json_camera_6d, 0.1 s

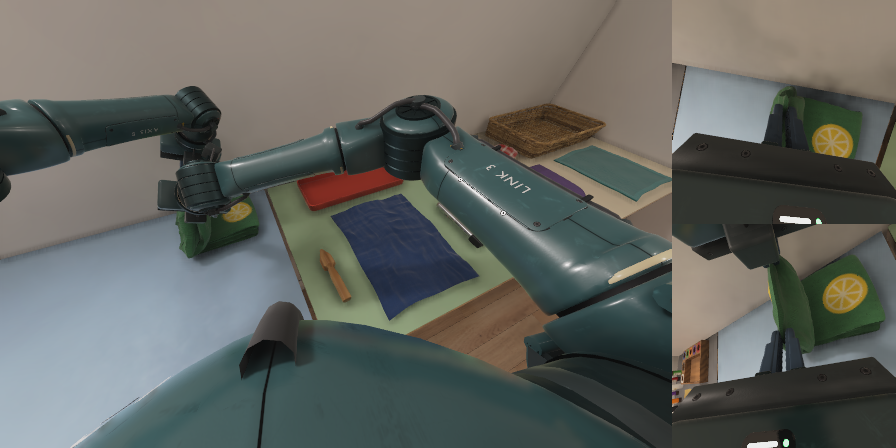R -318 -41 491, -61 7 79, 79 3 61, 7. L -378 -134 571, -57 39 72, 79 1 62, 7. Base. Head -12 48. Camera 507, 0 -67 -74
{"right": {"position": [-0.318, -0.041, 0.491], "rotation": [-0.018, -0.997, 0.072, 0.789, 0.031, 0.613], "gripper": 0.007}, "left": {"position": [-0.378, -0.134, 0.571], "rotation": [-0.231, -0.923, 0.308, 0.787, 0.009, 0.617], "gripper": 0.007}, "base": [0.000, 0.000, 0.000], "head": [-0.210, 0.839]}

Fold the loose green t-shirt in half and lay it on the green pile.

{"right": {"position": [-0.310, -0.039, 0.501], "rotation": [-0.018, -0.997, 0.073, 0.789, 0.031, 0.613], "gripper": 0.006}, "left": {"position": [-0.370, -0.132, 0.581], "rotation": [-0.223, -0.927, 0.302, 0.791, 0.009, 0.612], "gripper": 0.006}, "base": [0.000, 0.000, 0.000], "head": [-0.211, 0.839]}
